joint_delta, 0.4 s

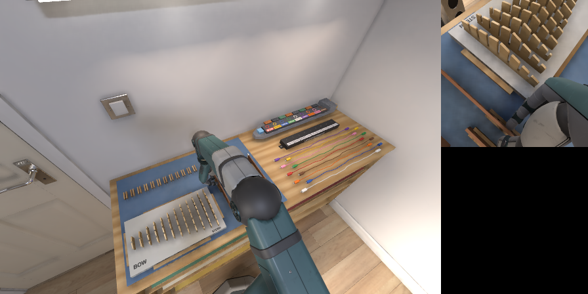R joints -76 60 59 73 -91, 230 558 870, 55 -28 -79, -81 6 -59, 4, tips 15 33 124, 16 60 126, 6 44 74. Torso joints 613. Base. Head 52 49. Camera -11 235 1562, 41 52 -75, 78 -62 0

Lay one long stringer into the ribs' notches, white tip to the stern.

R501508498493499496t500505500i500497499m500500500 B500500500
